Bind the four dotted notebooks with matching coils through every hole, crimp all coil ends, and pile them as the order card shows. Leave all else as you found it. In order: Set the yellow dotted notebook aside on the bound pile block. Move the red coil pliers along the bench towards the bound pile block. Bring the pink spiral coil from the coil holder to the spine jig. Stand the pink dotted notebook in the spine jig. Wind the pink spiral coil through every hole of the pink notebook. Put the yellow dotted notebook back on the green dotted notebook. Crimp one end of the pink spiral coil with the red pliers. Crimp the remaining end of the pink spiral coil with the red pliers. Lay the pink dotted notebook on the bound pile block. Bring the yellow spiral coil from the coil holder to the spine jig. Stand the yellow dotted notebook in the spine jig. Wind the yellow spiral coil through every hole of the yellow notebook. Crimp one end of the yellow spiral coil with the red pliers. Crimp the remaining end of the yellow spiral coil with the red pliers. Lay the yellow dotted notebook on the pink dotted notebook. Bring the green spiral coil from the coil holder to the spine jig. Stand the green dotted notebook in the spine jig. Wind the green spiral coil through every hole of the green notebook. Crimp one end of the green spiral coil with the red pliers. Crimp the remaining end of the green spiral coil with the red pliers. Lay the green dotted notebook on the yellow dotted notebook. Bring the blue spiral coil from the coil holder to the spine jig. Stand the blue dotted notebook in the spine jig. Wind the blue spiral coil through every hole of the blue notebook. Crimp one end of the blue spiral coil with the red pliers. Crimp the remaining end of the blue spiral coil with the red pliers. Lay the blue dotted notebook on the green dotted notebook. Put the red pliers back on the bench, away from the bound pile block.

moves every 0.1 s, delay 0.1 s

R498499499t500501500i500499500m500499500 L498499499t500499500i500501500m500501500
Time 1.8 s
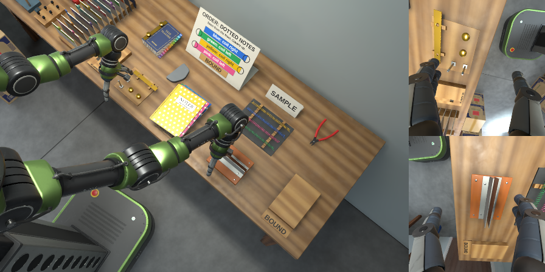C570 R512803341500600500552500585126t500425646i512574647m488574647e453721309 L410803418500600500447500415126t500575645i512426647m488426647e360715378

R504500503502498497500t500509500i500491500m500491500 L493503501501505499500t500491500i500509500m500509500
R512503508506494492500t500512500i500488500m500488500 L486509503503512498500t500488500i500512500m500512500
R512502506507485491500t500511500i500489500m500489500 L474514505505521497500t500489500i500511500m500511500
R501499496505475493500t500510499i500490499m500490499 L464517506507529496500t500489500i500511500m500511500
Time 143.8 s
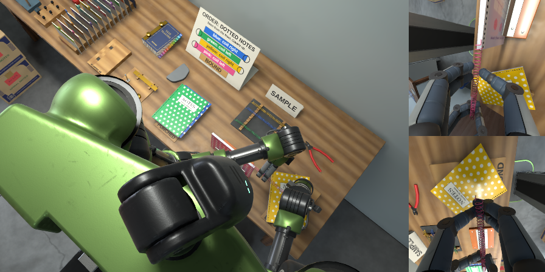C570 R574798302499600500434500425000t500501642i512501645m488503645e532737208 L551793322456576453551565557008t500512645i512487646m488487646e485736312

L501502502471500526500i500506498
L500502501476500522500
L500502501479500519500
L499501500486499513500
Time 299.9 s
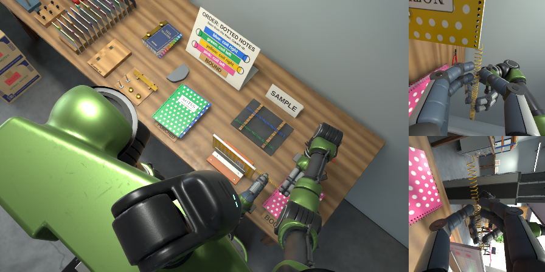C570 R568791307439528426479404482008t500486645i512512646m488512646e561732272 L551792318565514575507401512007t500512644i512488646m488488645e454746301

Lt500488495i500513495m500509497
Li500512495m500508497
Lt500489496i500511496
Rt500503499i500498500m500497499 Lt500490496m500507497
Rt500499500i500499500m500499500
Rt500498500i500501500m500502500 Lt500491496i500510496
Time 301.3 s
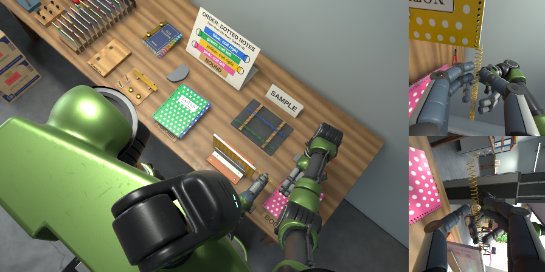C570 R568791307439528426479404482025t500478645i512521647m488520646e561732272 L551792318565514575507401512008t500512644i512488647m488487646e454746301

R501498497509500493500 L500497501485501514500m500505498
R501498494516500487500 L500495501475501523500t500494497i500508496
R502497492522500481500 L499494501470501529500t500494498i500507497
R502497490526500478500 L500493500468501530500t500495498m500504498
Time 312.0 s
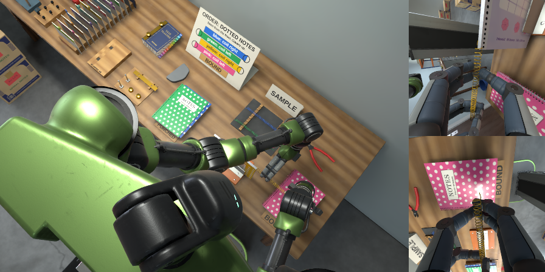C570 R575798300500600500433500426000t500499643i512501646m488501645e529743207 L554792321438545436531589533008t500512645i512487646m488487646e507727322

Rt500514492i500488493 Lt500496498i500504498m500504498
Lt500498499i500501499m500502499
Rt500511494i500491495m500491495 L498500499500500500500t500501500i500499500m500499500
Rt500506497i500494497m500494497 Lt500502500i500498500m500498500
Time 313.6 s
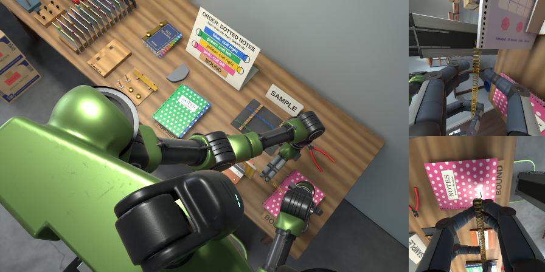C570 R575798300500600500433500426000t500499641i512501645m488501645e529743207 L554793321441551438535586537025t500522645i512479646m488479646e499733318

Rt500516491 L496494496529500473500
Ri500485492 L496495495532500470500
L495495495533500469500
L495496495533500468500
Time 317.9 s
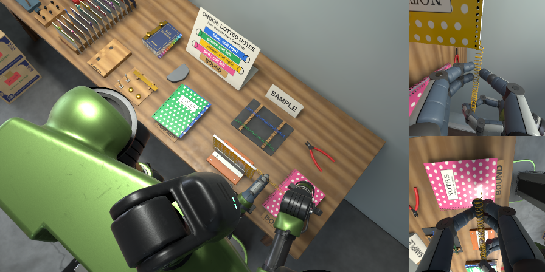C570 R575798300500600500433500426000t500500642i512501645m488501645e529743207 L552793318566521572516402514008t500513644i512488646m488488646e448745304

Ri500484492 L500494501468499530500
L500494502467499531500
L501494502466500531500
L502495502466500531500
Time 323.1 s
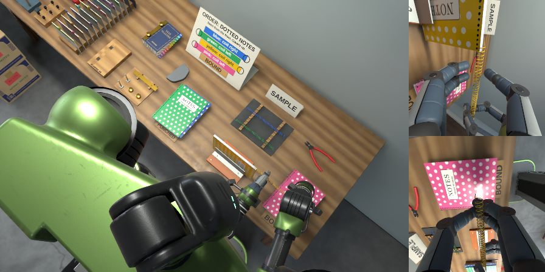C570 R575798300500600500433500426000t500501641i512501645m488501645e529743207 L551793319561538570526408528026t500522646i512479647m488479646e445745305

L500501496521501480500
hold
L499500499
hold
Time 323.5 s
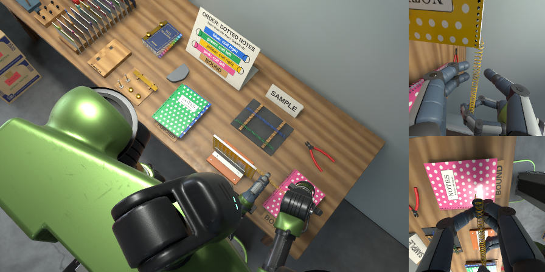C570 R575798300500600500433500426000t500501641i512501645m488501645e529743207 L552793318566514574509401510026t500522646i512479647m488479646e454746301

hold
hold
hold
hold
hold
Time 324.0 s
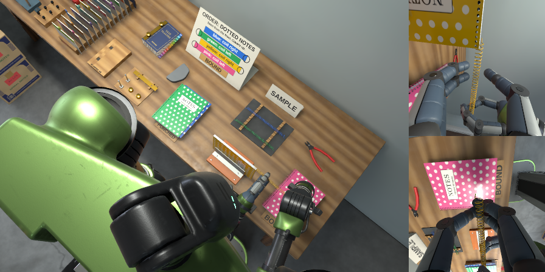C570 R575798300500600500433500426000t500501641i512501645m488501645e529743207 L552793318566514574510401510026t500522646i512479647m488479646e454746301

hold
hold
L499500500501502501500
L499500499502503501500t500495500i500505500m500503501
Li500506500m500504501
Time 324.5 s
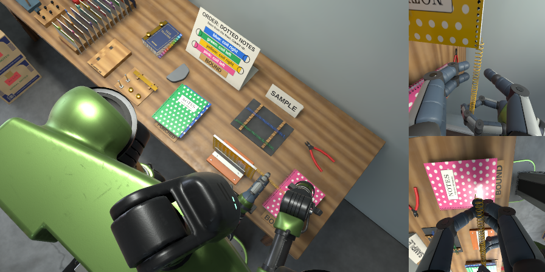C570 R575798300500600500433500426000t500501641i512501645m488501645e529743207 L552793318567514573511401509024t500521646i512479647m488480646e453746301

Lt500494500m500504500
Lt500494500i500506500m500506500
Lt500499500i500501500m500502500
Lt500494498i500505499m500505499
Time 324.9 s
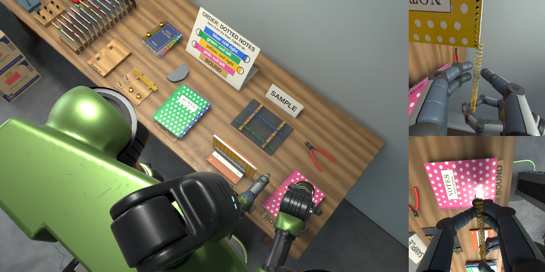C570 R575798300500600500433500426000t500501641i512501645m488501645e529743207 L552793318568513572511401508012t500514646i512486647m488485647e453746301

Lt500491496i500508497m500508497
hold
Rt500515491i500485492
hold
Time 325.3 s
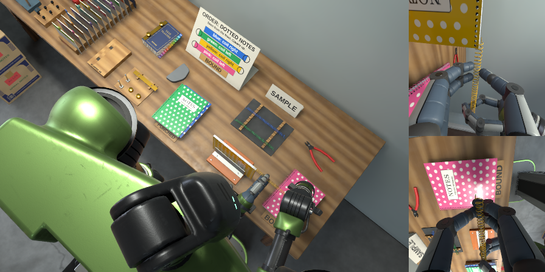C570 R575798300500600500433500426000t500501641i512500645m488501645e529743207 L552793318568513572511401508008t500512645i512487646m488487646e453746301

hold
L499498501489499511500
L500496502479499521500
L500494502470499529500t500492497
L500494501467499531500
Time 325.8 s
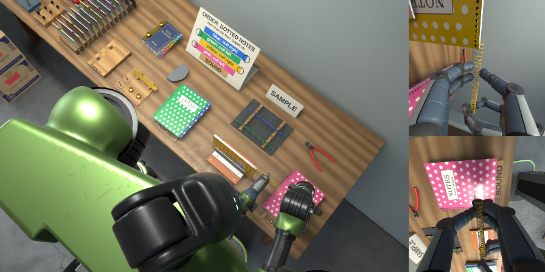C570 R575798300500600500433500426000t500500641i512500645m488501645e529743207 L552793318561539569528408527008t500512645i512488646m488488646e444745305

L501494501466499531500
L502495502467499531500
L503495502467500530500
L503496503467500530500
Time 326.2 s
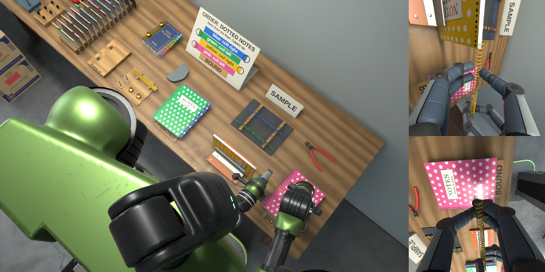C570 R575798300500600500433500426000t500500641i512500645m488501645e529743207 L552792319538580546555440558008t500512645i512488646m488487646e439744305

L504496503466499531500
L504497503466499531500
Ri500485492 L504498503466500531500
L504499503466500531500
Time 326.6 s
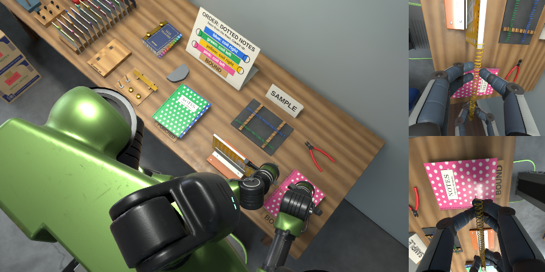C570 R575798300500600500433500426000t500500641i512500645m488501645e529743207 L552792320506599511567488573008t500512644i512488646m488487646e451746301

L504500503466500531500
L504500503466500531500
L503501503466500531500
L503501503466500531500
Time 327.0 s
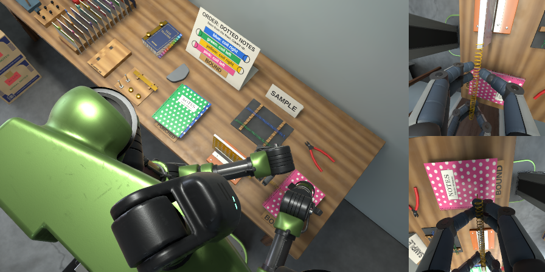C570 R575798300500600500433500426000t500500641i512500645m488501645e529743207 L553792320471591472562540568008t500512644i512487646m488487646e475743305

L502502503467500531500
L502502503468499530500
Ri500485492 L501502503471499526500t500493498i500508497
L501502502476499522500
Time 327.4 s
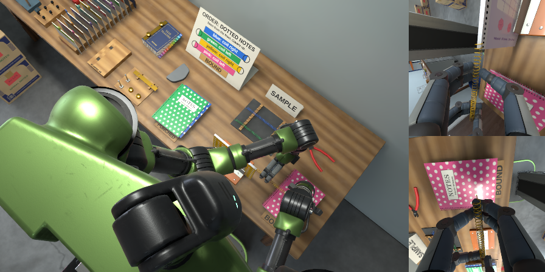C570 R575798300500600500433500426000t500500641i512500645m488501645e529743207 L553793320444560442540580544008t500512644i512487646m488487646e497734316

Ri500486492 L500503501479500519500
L499502500484500514500
Ri500485492 Lt500494497i500507497
Rt500513493i500486493m500487494 Lt500497499i500504499m500503499
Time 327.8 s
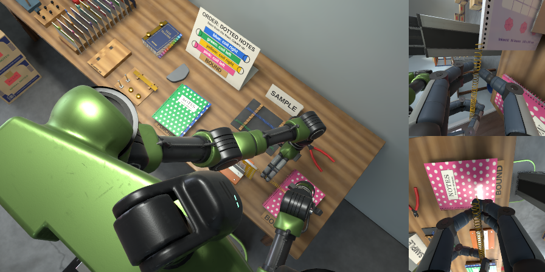C570 R575798300500600500433500426000t500500641i512500645m488501645e529743207 L554793321435535432524594526008t500512645i512487646m488487646e511723324

Rt500507496i500493496m500493496 L497500500500500501500t500499500i500500501m500500501
Rt500501500i500498499m500497499 Lt500501500i500498500m500498500
Rt500496502i500503501m500502501 Lt500502500i500497500m500497500
Rt500496502m500502501 Lt500504499i500496499m500496499
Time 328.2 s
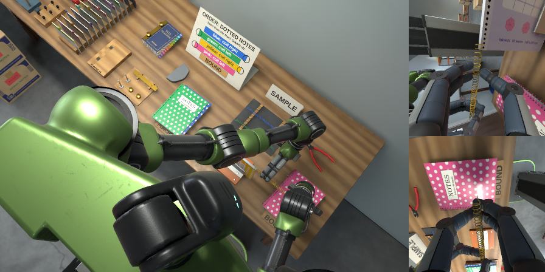C570 R575798300500600500433500426000t500499642i512502646m488502646e529743207 L553793321435534432523594526011t500514645i512485647m488485646e512722324

Lt500508500i500494500m500494500
Rt500497501i500501500 Li500495500
Rm500501500 L499499499
Rt500497501
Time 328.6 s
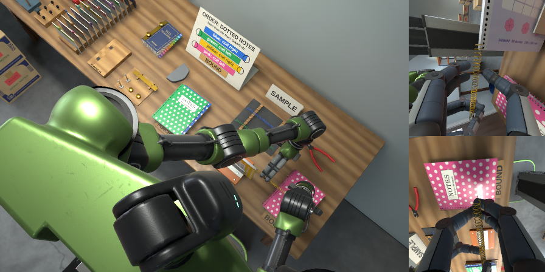C570 R575798300500600500433500426000t500498643i512503646m488503646e529743207 L553793321435534432523594526025t500521645i512480647m488480646e512722324

Ri500501500
Rt500496501
Ri500502500
hold
Ri500502501
Rm500502500
Ri500502501
Rt500496501m500502501 L499499500501500499500
Rt500491502i500508501m500508502 L498498500506500494500
R499498499t500481502i500518502m500518502 L498497499512500489500
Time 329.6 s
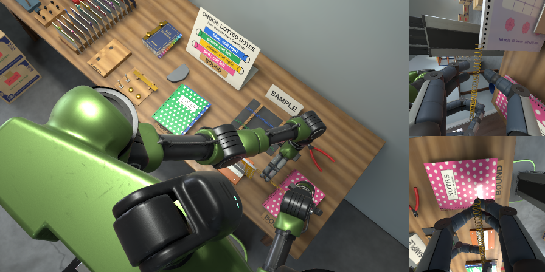C570 R575798300500600500433500426000t500495643i512504646m488504646e529743207 L554793321435535432523594526025t500522645i512479647m488479646e511724323

R499490499t500477502i500522501m500522501 L496495497518500482500
R498481499i500518500m500518500 L495494496523499478500
R498470500t500491500 L495493496527499474500
R499458500i500504499m500504499 L495492496531499470500
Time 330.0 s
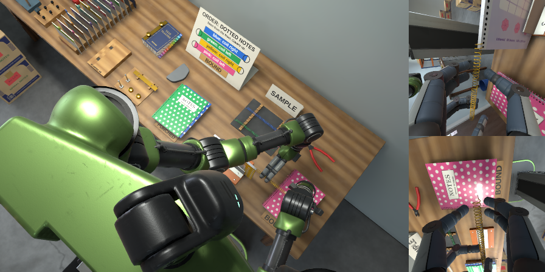C570 R575794299500600500433500426035t500472645i512525647m488525647e529743207 L553792320445561443541579545025t500522645i512479647m488479646e493737314

R499452500 L496492495534500467500
R499455500 L495492495537500465500
R499467500t500501501i500499500 L494492495538500464500
R499481500m500499500 L493493494538500464500
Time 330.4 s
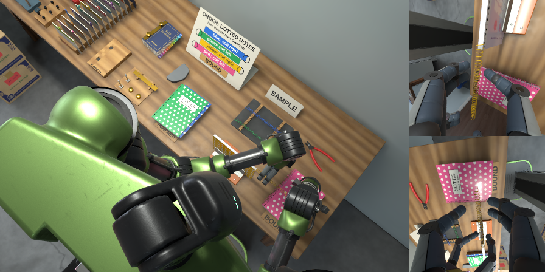C570 R575780300500600500433500426038t500471645i512527647m488527647e530743209 L553791320475593474562536569025t500522645i512479647m488479646e468745303

L492495492538500464500
Rt500501500 L490497490538500464500
L490499489538501464500
L489501488538501464500
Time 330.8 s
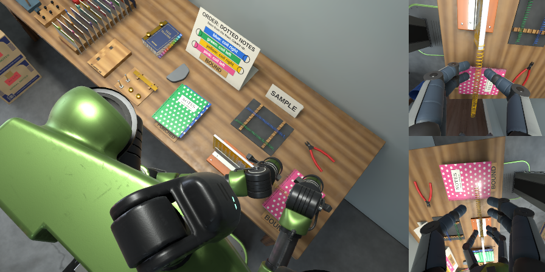C570 R575776300500600500433500426037t500472646i512526647m488526647e530743210 L551790318515597518564477573025t500522645i512479647m488479646e443745302

L490502488539502466500
L491502488541503468500
L494500489543506477500
L496498492544509494500
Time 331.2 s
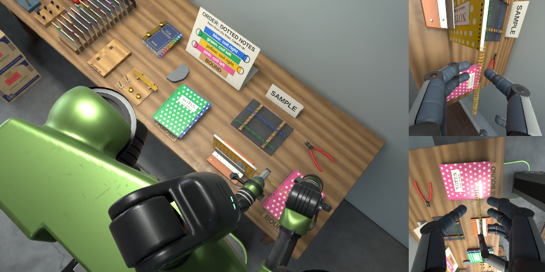C570 R575776300500600500433500426036t500473645i512526647m488526647e530743210 L548789316547568556547427549025t500522645i512479647m488479646e437744309

L498496495544509511500
L499495499542507525500
L499495502540506531500
L499495504539505534500
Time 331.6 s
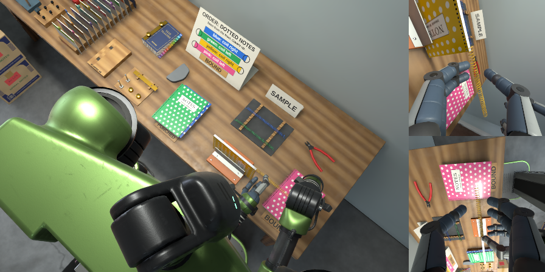C570 R575777300500600500433500426036t500473645i512526647m488526647e530743210 L547788315548540578560420504025t500522645i512479647m488479646e441744308

L499495504538505535500
L499495504538505535500
L498495503538504534500
L498496504537504533500
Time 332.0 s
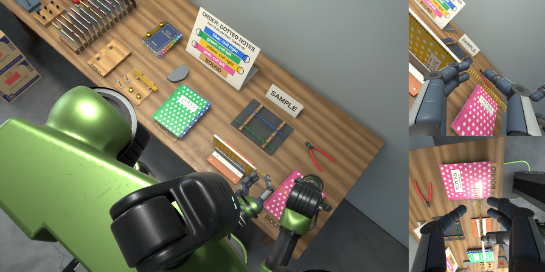C570 R575777300500600500433500426036t500473645i512526647m488526647e530743210 L547786317541520589585456471025t500522645i512479647m488479646e441744308

L500497507531504529500
L504500515522503521500
L506502518513502512500
hold
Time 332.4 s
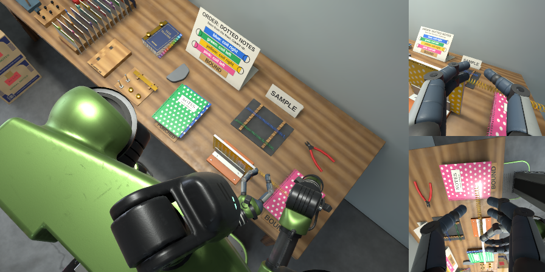C570 R575777300500600500433500426036t500473645i512526647m488526647e530743210 L548785320541502591591496459025t500522645i512479647m488479646e439744307

L502501506
hold
hold
hold
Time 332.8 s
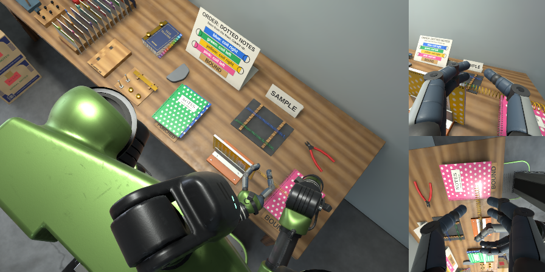C570 R575777300500600500433500426036t500473645i512526647m488526647e530743210 L549785323541500591591499459025t500522645i512479647m488479646e439744307

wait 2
L500504500500500501500
L502508504
L511507518
L521503533
L529500544
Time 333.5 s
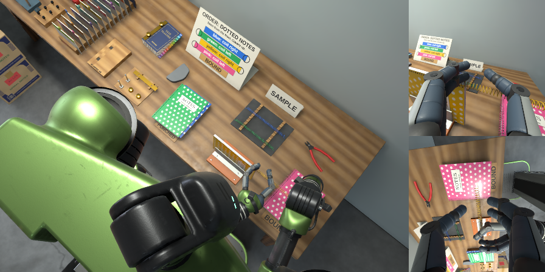C570 R575777300500600500433500426036t500473645i512526647m488526647e530743210 L550787326541500591591500459025t500522645i512479647m488479646e440745305

L531499546
L522496533
L509493514
L491493487
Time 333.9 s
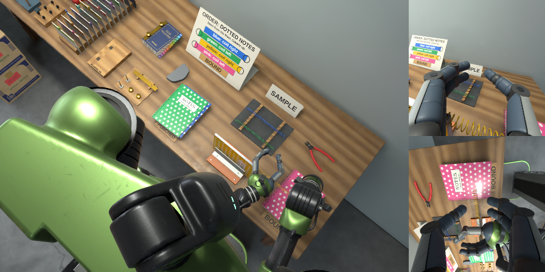C570 R575777300500600500433500426036t500473645i512526647m488526647e530743210 L559787339541501591591501459026t500522645i512479647m488479646e445745302

L477494465
L467498452
L466502452
L476506468
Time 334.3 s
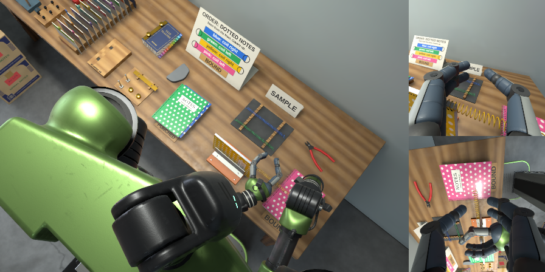C570 R575777300500600500433500426036t500473645i512526647m488526647e530743210 L553785329541501591591500459026t500522645i512479647m488479646e439744305

L491507488
L509506513
L522502532
L530500544
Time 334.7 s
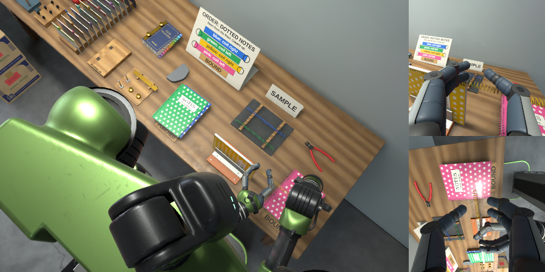C570 R575776300500600500433500426036t500473645i512526647m488526647e530743210 L550787326541500591591500459026t500522645i512479647m488479646e440745305

L530499546
L521497534
L509493515
L491493487
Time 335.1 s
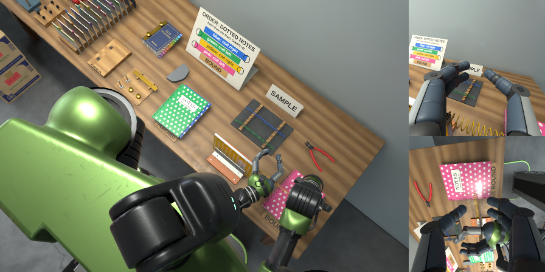C570 R575777300500600500433500426036t500473645i512526647m488526647e530743210 L559787339541501591591501459026t500522645i512479647m488479646e445745302

L477494466
L467499453
L467502452
L477505467
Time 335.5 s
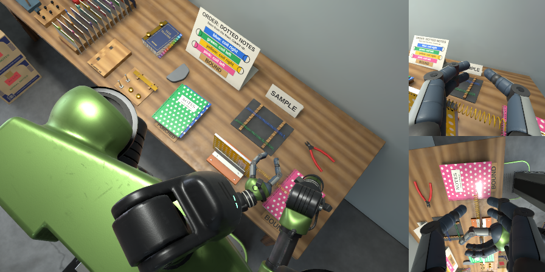C570 R575777300500600500433500426036t500473645i512526647m488526647e530743210 L553785329541501591591500459026t500522645i512479647m488479646e439744305

L491507487
L509506513
L522503533
L530500545
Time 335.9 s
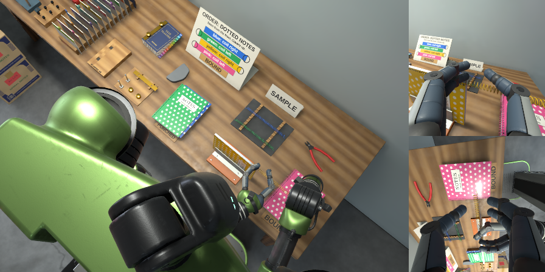C570 R575776300500600500433500426036t500473645i512526647m488526647e530743210 L550787326541500591591500459026t500522645i512479647m488479646e441745305

L530499547
L521496533
L509493514
L491493487
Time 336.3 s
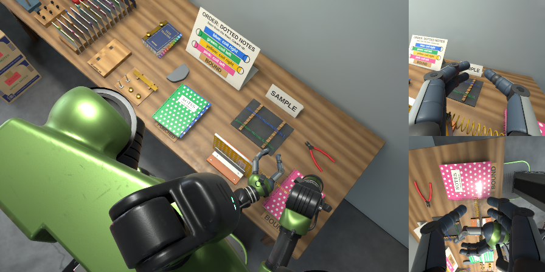C570 R575777300500600500433500426036t500473645i512526647m488526647e530743210 L559787339541501591591501459026t500522645i512479647m488479646e444745302

L477495466
L468499453
L467502452
L477505467
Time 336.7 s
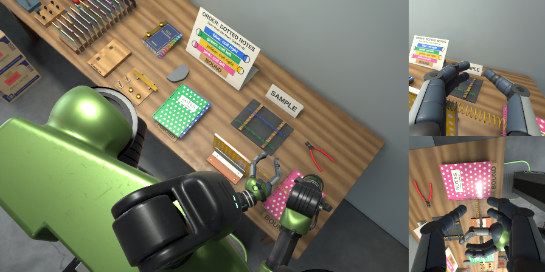C570 R575777300500600500433500426036t500473645i512526647m488526647e530743210 L553785329541501591591500459026t500522645i512479647m488479646e439744305

L491507487
L508506513
L522503533
L530500545
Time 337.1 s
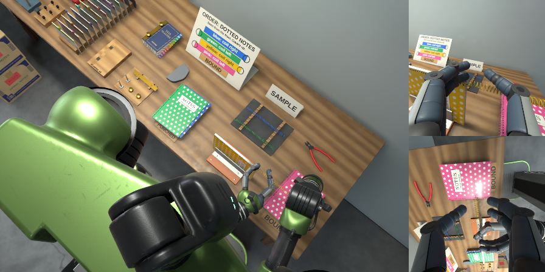C570 R575776300500600500433500426036t500473645i512526647m488526647e530743210 L550787326541500591591500459026t500522645i512479647m488479646e440745305

L531499547
L521496534
L509493515
L491493487
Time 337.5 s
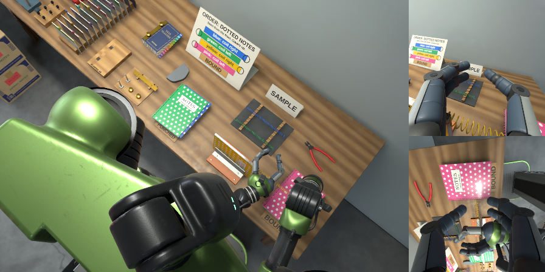C570 R575777300500600500433500426036t500473645i512526647m488526647e530743210 L559787339541501591591501459026t500522645i512479647m488479646e444745302

L477495466
L467499453
L467501452
L476502466
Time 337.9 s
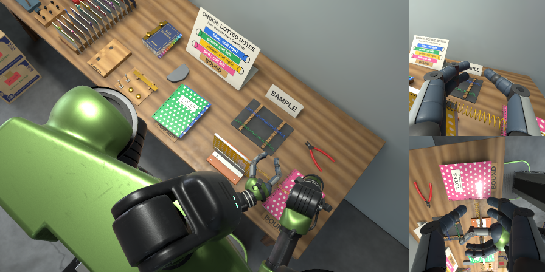C570 R575777300500600500433500426036t500473645i512526647m488526647e530743210 L553785329541501591591500459026t500522645i512479647m488479646e439744305

L487501482
hold
hold
hold
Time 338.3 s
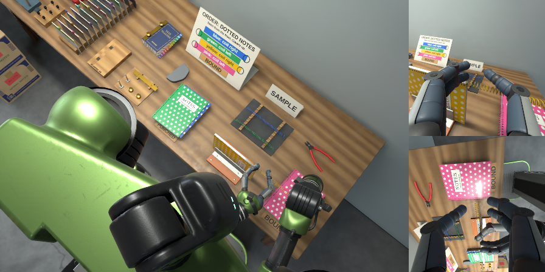C570 R575777300500600500433500426036t500473645i512526647m488526647e530743210 L548786323541500591591500459026t500522645i512479647m488479646e439744307

hold
hold
hold
hold
